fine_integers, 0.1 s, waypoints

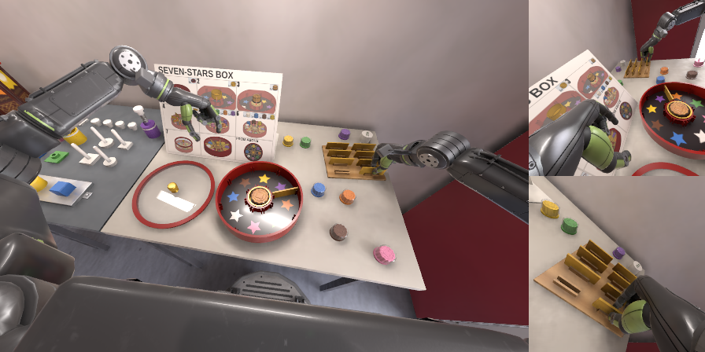R 515 -324 37, 0 0 -100, 100 6 0, 0, tips 15 38 125, 16 55 126, 7 44 74, -10 41 66, -22 39 59. L 495 224 159, -26 -23 -94, -63 78 -1, 33, tips 15 -14 124, 15 -80 125, 6 -43 74, -10 -40 66, -22 -39 60. Base. Camera 96 8 505, 59 7 -80, 11 -99 0
51467,-32383,3665,21526,22843,-29,0,1490,3847,12467,1620,5457,12551,662,4351,7414,-1007,4053,6556,-2166,3945,5918,49535,22377,15888,9331,-26473,1814,3307,1498,-1351,12432,1506,-7967,12537,619,-4349,7404,-968,-4007,6599,-2170,-3943,5961,0,0,0

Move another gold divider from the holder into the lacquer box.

51510,-32362,5235,21463,22880,-15,43,1588,4745,12133,1724,4748,12329,663,4357,7011,-1005,4053,6175,-2051,3944,5582,49526,22399,15890,9329,-26474,1814,3329,1506,-1305,12429,1509,-7988,12539,619,-4346,7339,-970,-4005,6533,-2157,-3944,5969,-64,-48,-1
